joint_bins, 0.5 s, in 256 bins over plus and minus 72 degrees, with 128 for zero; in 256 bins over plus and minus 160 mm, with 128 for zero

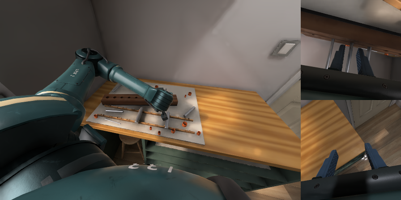R joints 121 79 -96 120 -99 78 42, 471 -351 233, 64 -1 -77, 0 -100 1, 60. L joints 95 47 -111 129 -147 101 -61, 473 255 64, 67 46 -58, -57 82 0, 26. Torso joints 265. Base. Head 35 42. Camera 98 47 418, 61 42 -67, 57 -82 0

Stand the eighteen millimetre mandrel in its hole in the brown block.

128 128 128 128 128 128 128 138 136 130 131 137 138 128 137 61 129 128 128 128 128 128
